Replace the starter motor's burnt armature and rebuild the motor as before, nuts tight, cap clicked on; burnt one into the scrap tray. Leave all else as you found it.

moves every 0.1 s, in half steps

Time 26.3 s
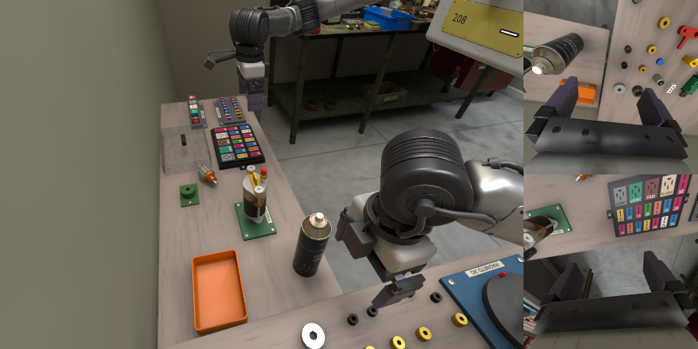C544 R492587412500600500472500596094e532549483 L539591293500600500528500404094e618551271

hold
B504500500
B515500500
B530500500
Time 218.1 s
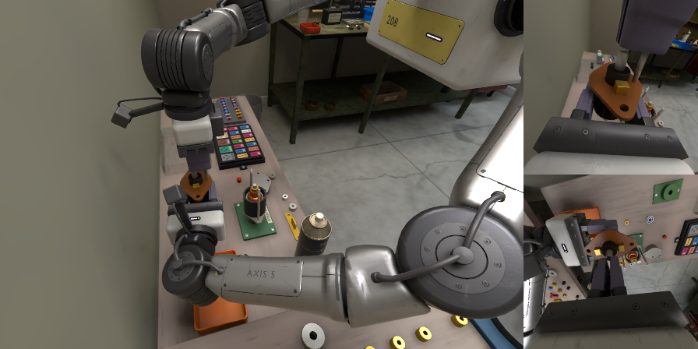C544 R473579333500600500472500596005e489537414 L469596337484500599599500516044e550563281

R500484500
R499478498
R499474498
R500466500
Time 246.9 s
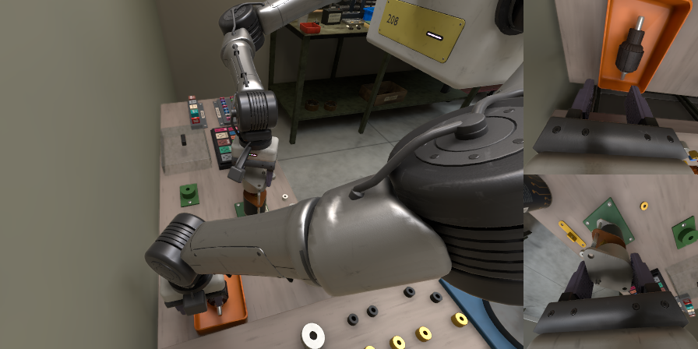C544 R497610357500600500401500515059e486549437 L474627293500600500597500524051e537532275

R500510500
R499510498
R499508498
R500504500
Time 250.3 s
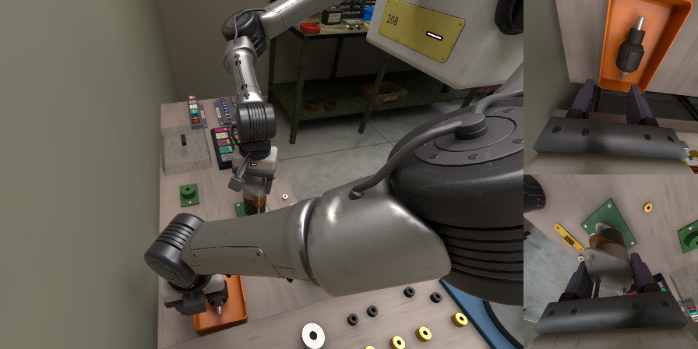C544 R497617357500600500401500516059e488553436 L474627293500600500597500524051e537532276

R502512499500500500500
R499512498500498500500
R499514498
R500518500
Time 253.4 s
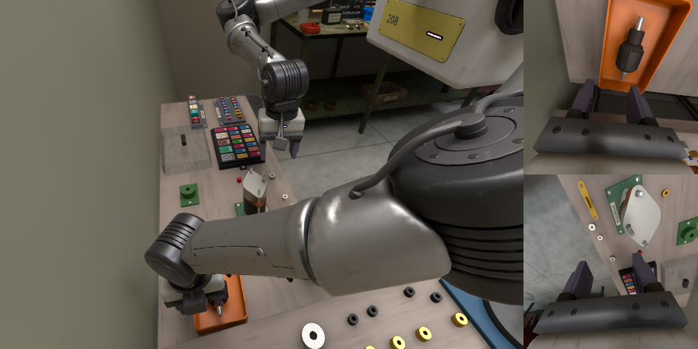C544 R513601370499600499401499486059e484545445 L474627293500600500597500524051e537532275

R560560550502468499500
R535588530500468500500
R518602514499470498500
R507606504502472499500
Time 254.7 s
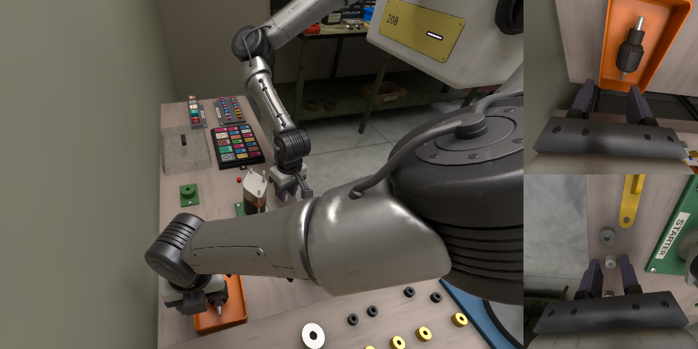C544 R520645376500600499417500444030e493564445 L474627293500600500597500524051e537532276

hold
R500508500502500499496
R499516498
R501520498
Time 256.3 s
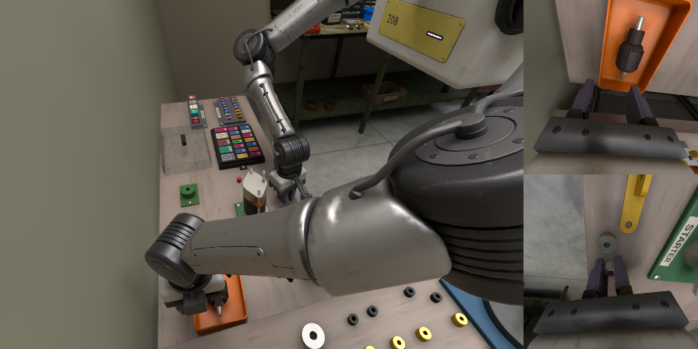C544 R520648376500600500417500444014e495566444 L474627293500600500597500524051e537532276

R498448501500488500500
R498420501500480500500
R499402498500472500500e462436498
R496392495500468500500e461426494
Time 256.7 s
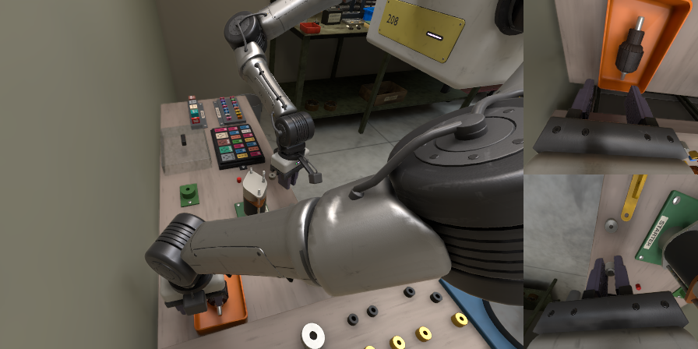C544 R520629376500600500428500430014e489556445 L474627293500600500597500524051e537532275

R491392490500468500500e466424491
R480396481500466500500 L500500500
R468402467502466499500
R454414455502466499500
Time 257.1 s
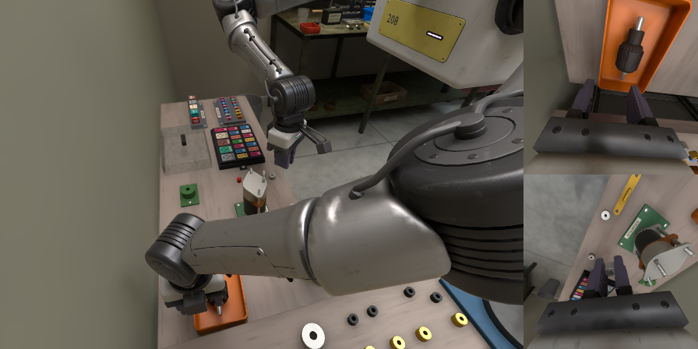C544 R514607370500600500448500414014e482539442 L474627293500600500597500524051e537532276

R445430445500466500500
R447454444500466500500
R455480452500468500500
R471510471500476500500
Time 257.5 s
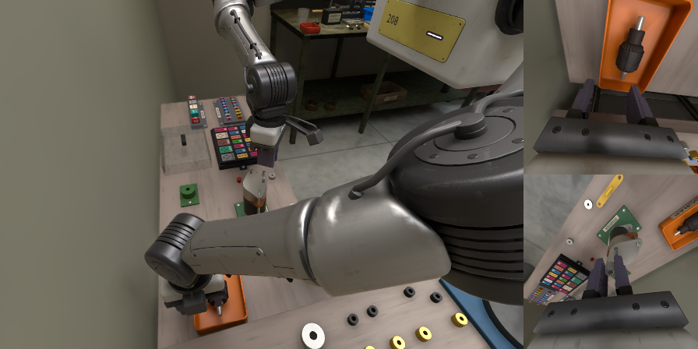C544 R505598360500600500469501405014e481530435 L474627293500600500597500524051e537532276

R486530485498482501500
R495524495
hold
R500500500
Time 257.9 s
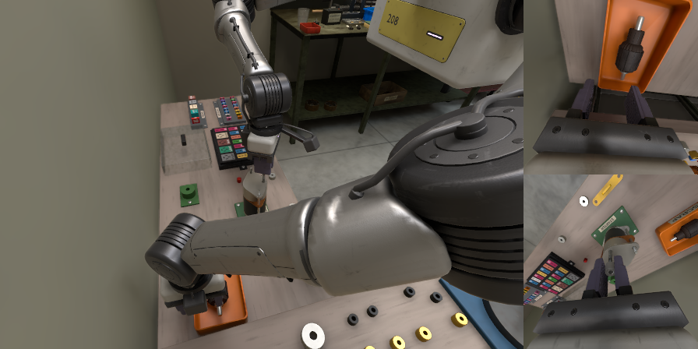C544 R503602358500600500476500403014e481532434 L474627293500600500597500524051e537532276

hold
hold
R501502502
R501504502
R500506500
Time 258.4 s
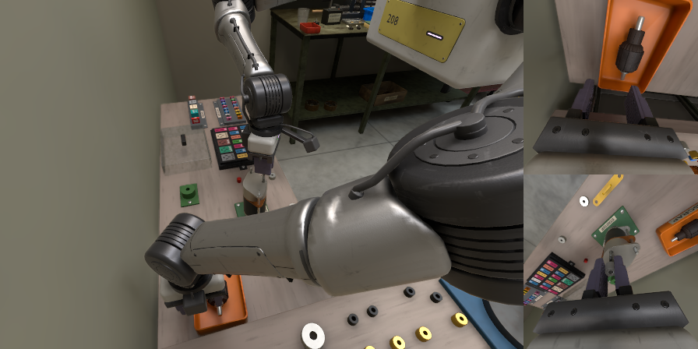C544 R503603359500600500476500403014e481532434 L474627293500600500597500524051e537532276

R500508500
R500510500
R500510500
R500508500
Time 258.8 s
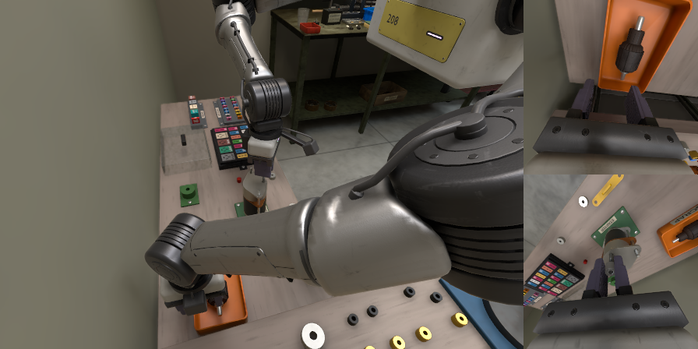C544 R503605359500600500476500403014e482533434 L474627293500600500597500524051e537532276

R500508500
R500510500
R500510500
R500510500
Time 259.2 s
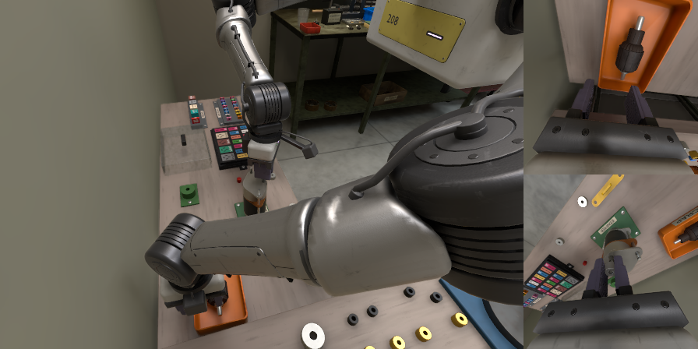C544 R503607359500600500476500403014e482534433 L474627293500600500597500524051e537532276

R500510500
R500510500
R500508500
R499506498
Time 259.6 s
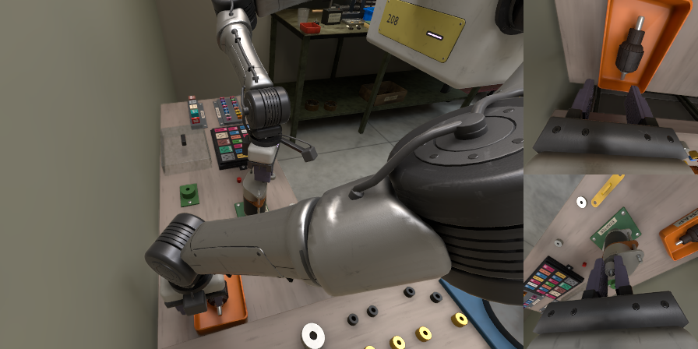C544 R503609359500600500476500403014e482536433 L474627293500600500597500524051e537532276

hold
R500502500
R501502502
hold
R500504500
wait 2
R500508500
R500512500
R500500500
hold
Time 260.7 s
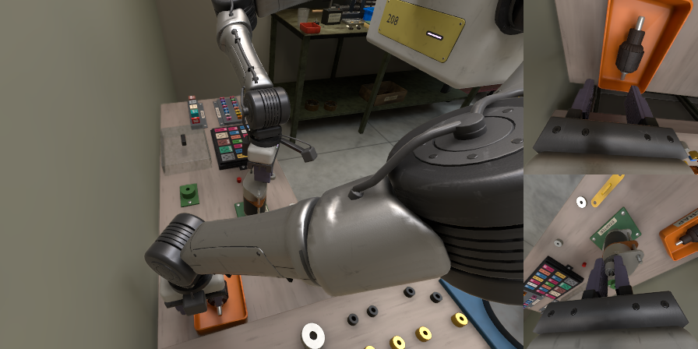C544 R503609358500600500476500403014e482536433 L474627293500600500597500524051e537532276

hold
hold
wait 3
R502498499
hold
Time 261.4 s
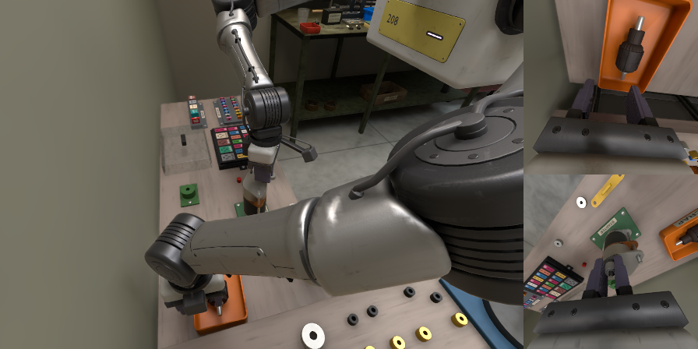C544 R503609358500600500476500403014e482536433 L474627293500600500597500524051e537532276

hold
R500502500
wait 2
R501500502
R499502502
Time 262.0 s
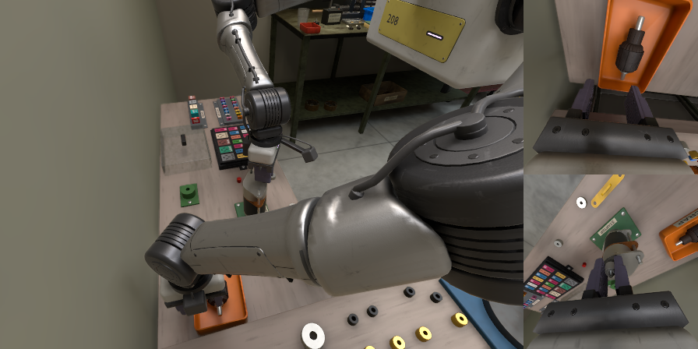C544 R503609359500600500476500403014e482536433 L474627293500600500597500524051e537532276

R498502501
R499500498
R501500498
R502500499
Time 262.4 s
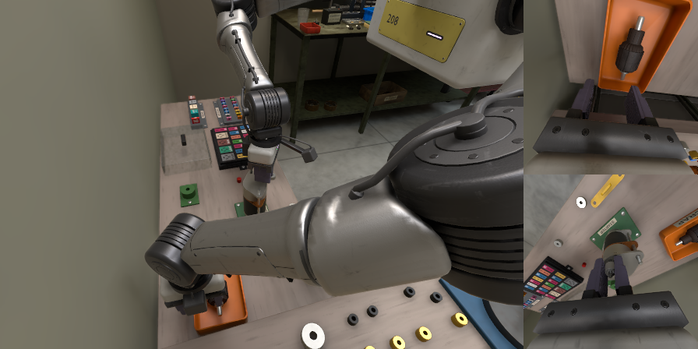C544 R503609358500600500476500403014e483536433 L474627293500600500597500524051e537532276

R501502502
R499502502
R498500501
R499500498
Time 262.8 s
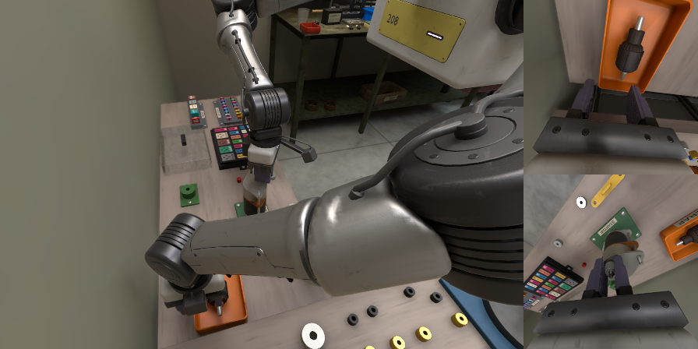C544 R503610359500600500476500403014e483536433 L474627293500600500597500524051e537532276

hold
R502500499
R501502502
hold
R500506500
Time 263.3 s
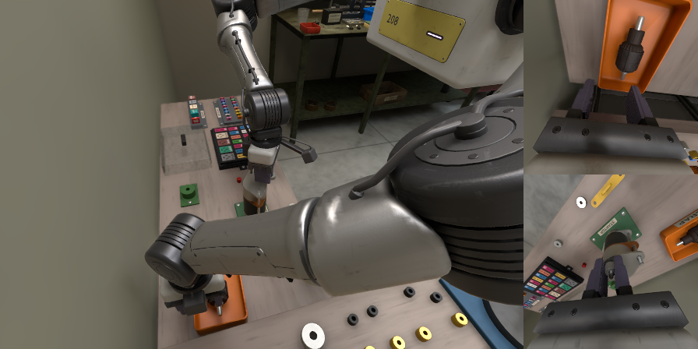C544 R503610359500600500476500403014e483537433 L474627293500600500597500524051e537532276

R500510500
R500512500
R500510500
hold
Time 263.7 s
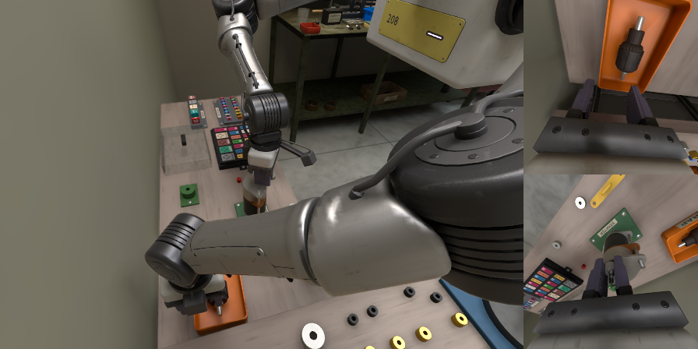C544 R503612359500600500476500403014e483538433 L474627293500600500597500524051e537532276

hold
R500500500500500500510
hold
hold
hold
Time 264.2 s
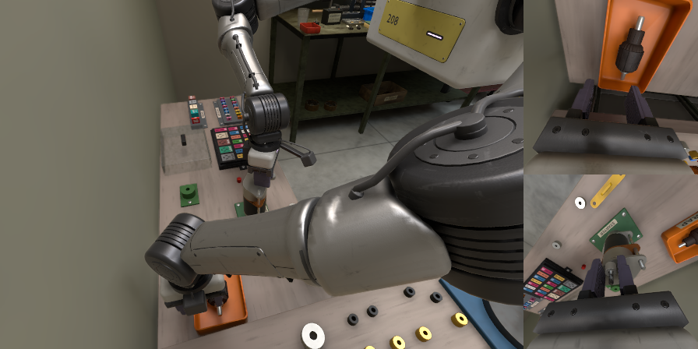C544 R503612359500600500476500403024e483538433 L474627293500600500597500524051e537532276

hold
R500484500500498500500
R500462500500494500506
R499436498500488500500
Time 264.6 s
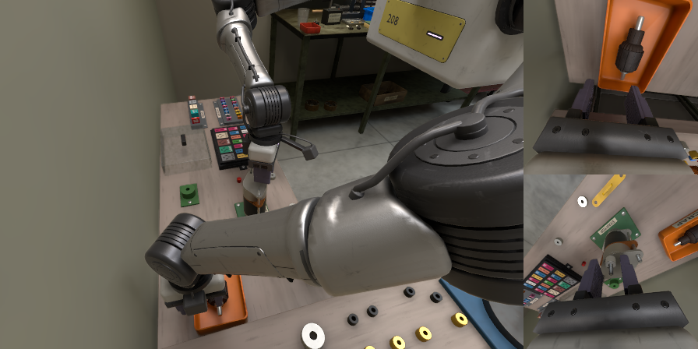C544 R503607359500600500480500402030e482536433 L474627293500600500597500524051e537532276

R500414500500482500500
R491424498502478499500
R478456494502478499500
R461500486500476500500
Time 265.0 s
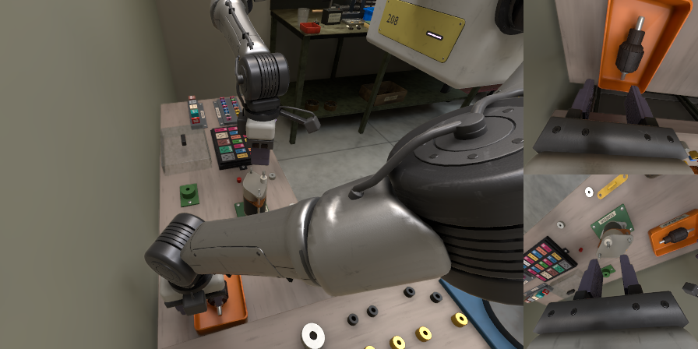C544 R501594358500600500494500400030e480526434 L474627293500600500597500524051e537532276

R443540481500476500500
R432564480500476500500e509526481
R426572479500476500500
R425574477500474500500
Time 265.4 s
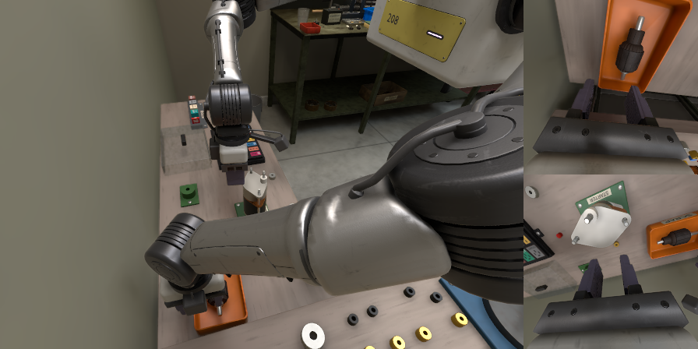C544 R486605353500600500512500401030e482531430 L474627293500600500597500524051e537532276

R428578479498474501500
R443586481499474502500
R463598487501474502500
R484606494501472502500
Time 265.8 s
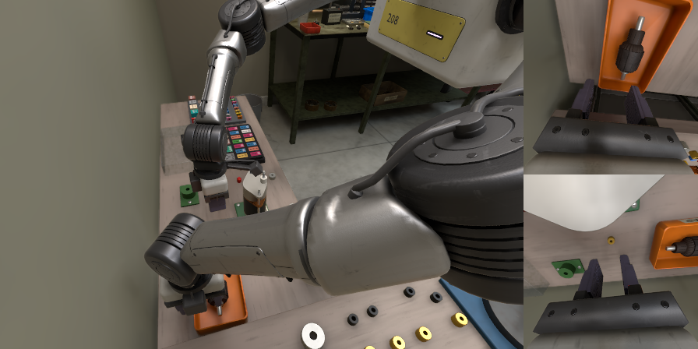C544 R473627349501600501534500406030e488543422 L474627293500600500597500524051e537532276

R496608499499474502500e538560466
R500592500498478501500
R500568500498484501500
R500540500501490502500
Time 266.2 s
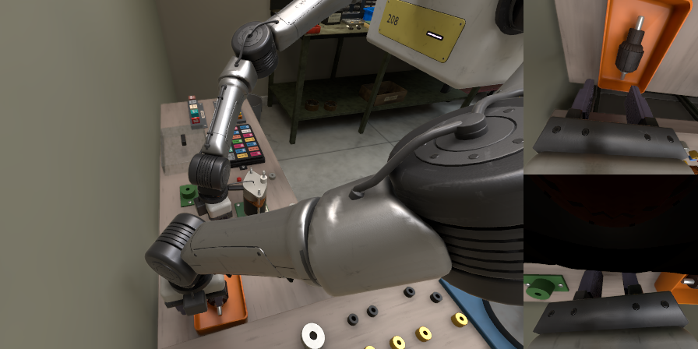C544 R473645350500600500548500412030e496555416 L474627293500600500597500524051e537532276

R500516500501496502500
hold
hold
R498502501500500500496
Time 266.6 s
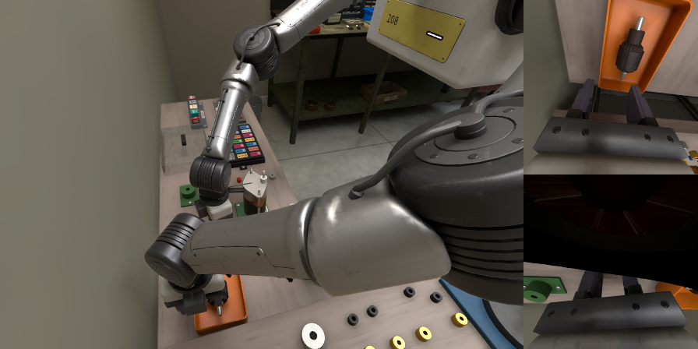C544 R473646349500600500549500413030e497556415 L474627293500600500597500524051e537532276

R500514500
R502524501
R502518501
hold
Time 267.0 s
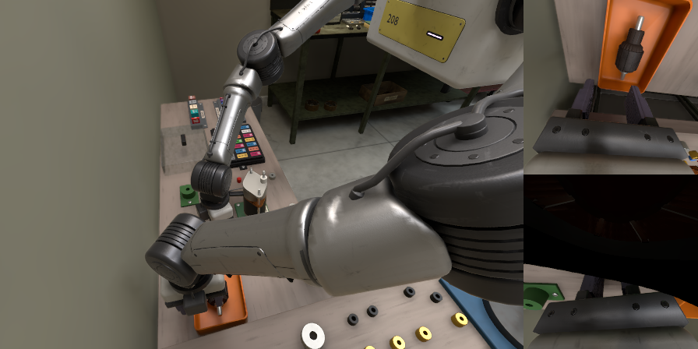C544 R473649350500600500549500413026e499559413 L474627293500600500597500524051e537532276

hold
R499500498500500500474
R500500500
hold
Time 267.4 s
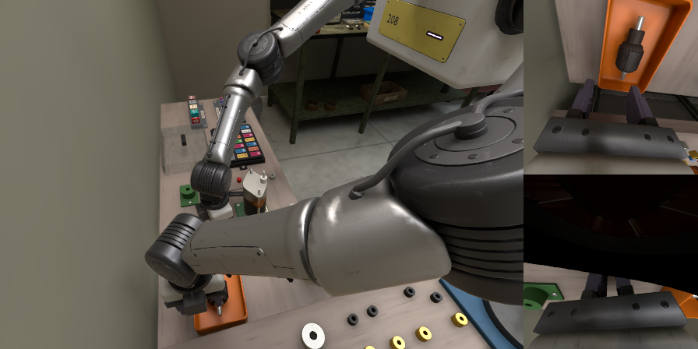C544 R473649350500600500549500413016e500559413 L474627293500600500597500524051e537532276

hold
R500496500
R500476500500496500500
R500452500500490500500
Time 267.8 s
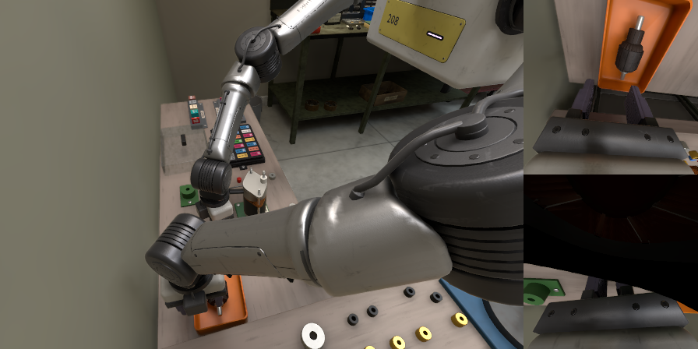C544 R473645350500600500551500414016e498557414 L474627293500600500597500524051e537532276

R498424501500484500500e458446528
R498402501499478498500e452432530
R498394501499476498500
R502394501500474500500
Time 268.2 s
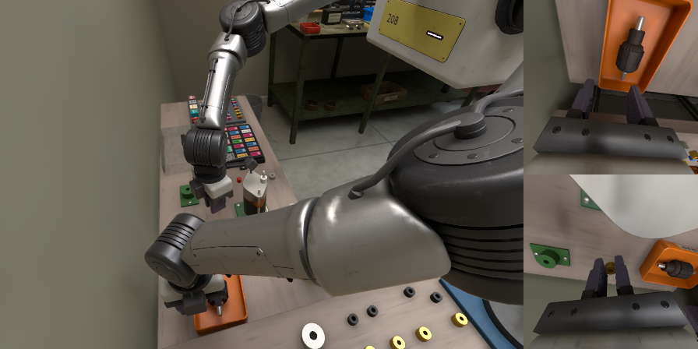C544 R473624350500600499565500424016e489544421 L474627293500600500597500524051e537532276

R520398505500474500500
R538406510501474498500e473436528
R561422518501474498500e477442529
R577438524500474500500
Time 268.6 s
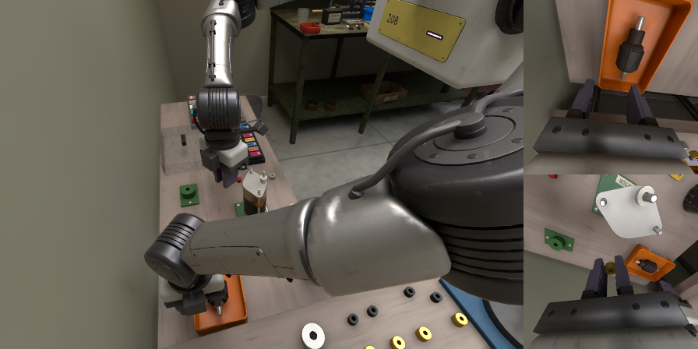C544 R481607352500600500577500436016e482530428 L474627293500600500597500524051e537532276

R586446526500474500500
R586450526502476499500
R571474522501476498500
R552502516501478498500
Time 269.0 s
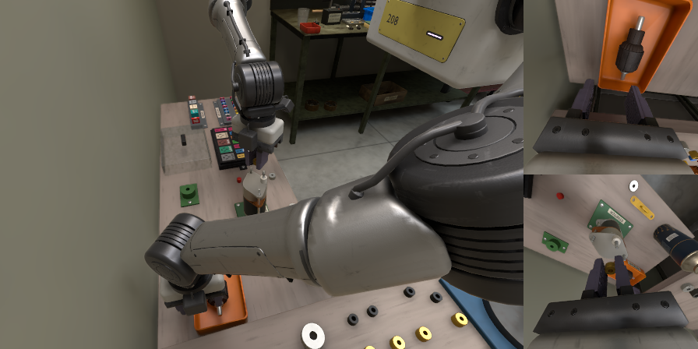C544 R500597358500600500589500454016e480524433 L474627293500600500597500524051e537532276

R531526508500482500500
R513538503500488500500
R504528499500494500500
hold
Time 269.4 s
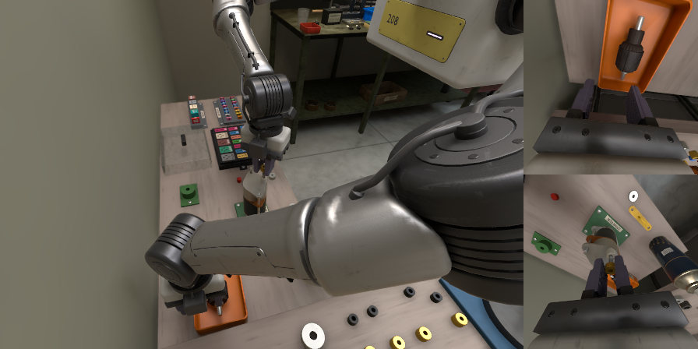C544 R503603358500600500592500461016e481528432 L474627293500600500597500524051e537532276

R500500500
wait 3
R498502501
R498506501e501498496
R500510500
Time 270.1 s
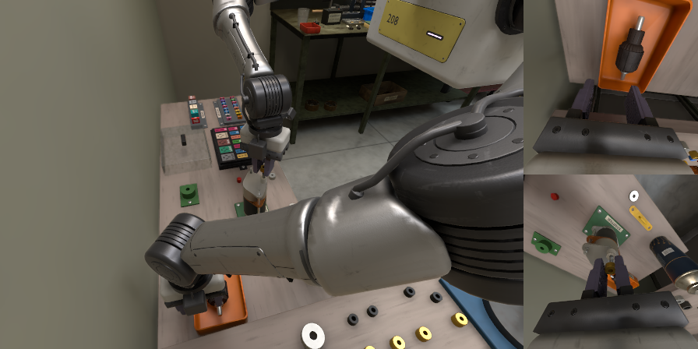C544 R502604359500600500592500461016e481528432 L474627293500600500597500524051e537532276

R499510498
R500510500
R500510500
R500510500
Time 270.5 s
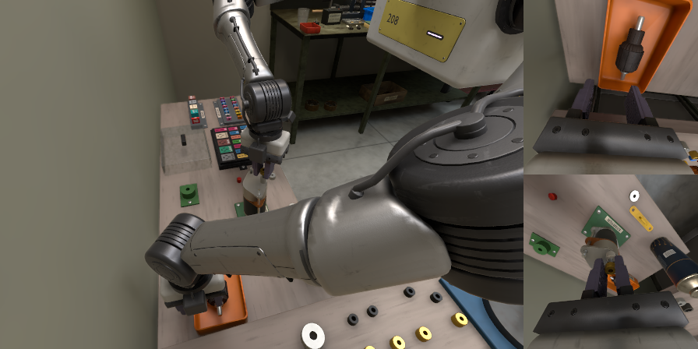C544 R503605358500600500592500461016e481529431 L474627293500600500597500524051e537532276

R500510500
R500508500
R500508500
R500508500
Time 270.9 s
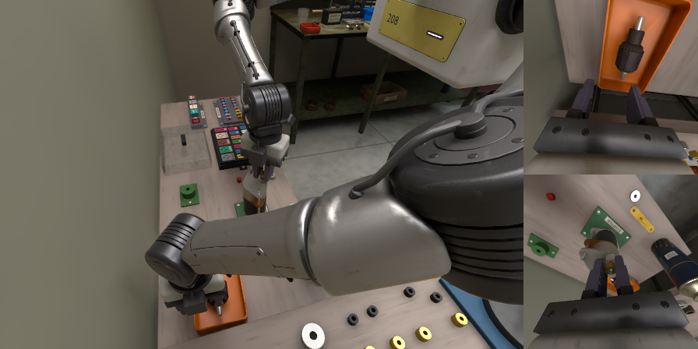C544 R503608358500600500592500461016e482530431 L474627293500600500597500524051e537532276

R500506500
hold
hold
R500502500499546498500
R500502500499594498500
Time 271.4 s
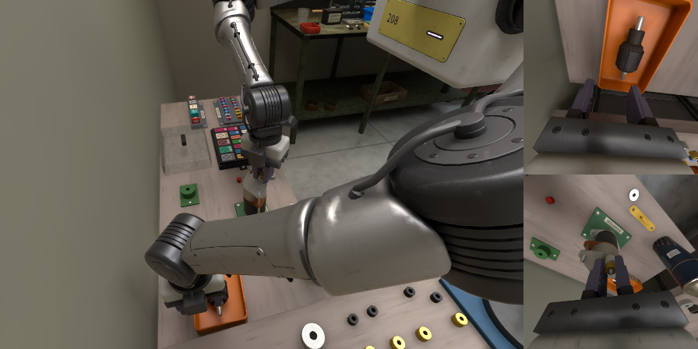C544 R503608358500600500586500448016e482531431 L474627293500600500597500524051e537532276

R501502502500612500500e503522510
R500502500500612500500
R500502500499612498500
R500502500499614498500
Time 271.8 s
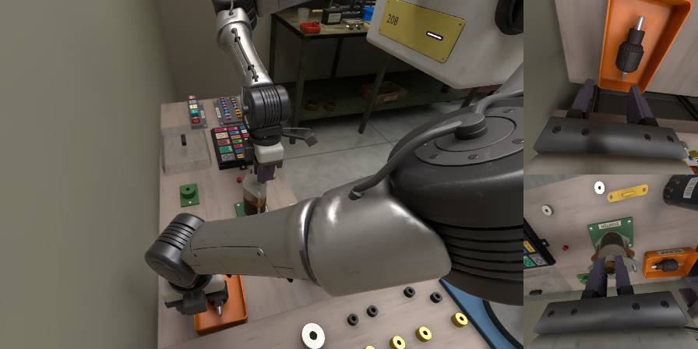C544 R503608358500600500518500402016e482537434 L474627293500600500597500524051e537532276

R500502500500614500500e506526513
R500502500500612500500
R500502500500612500500
R501502502500612500500e508528512
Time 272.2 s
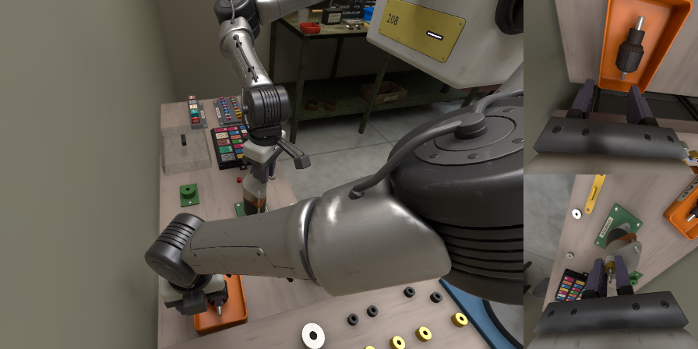C544 R503608358500600500438500422016e484543436 L474627293500600500597500524051e537532276

R501502502500612500500
R500502500500612500500
R500502500500612500500
R500502500500612500500e513530509
